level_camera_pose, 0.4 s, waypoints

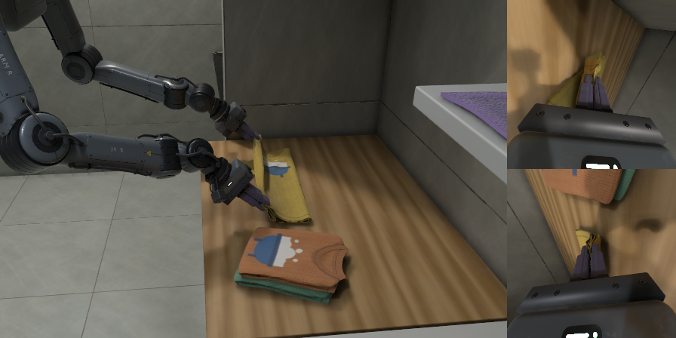R 24 624 1055, 75 65 9, -65 76 -7, 7. L 5 619 1444, 75 66 9, 65 -75 7, 6. Base. Camera 1484, 0 45 89, 100 0 0
R506656514575565509435576493007 L501655611575566509565425507006 B500500500

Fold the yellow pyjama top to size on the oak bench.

R500661513579561509440580494008 L495660610579561509561421506005
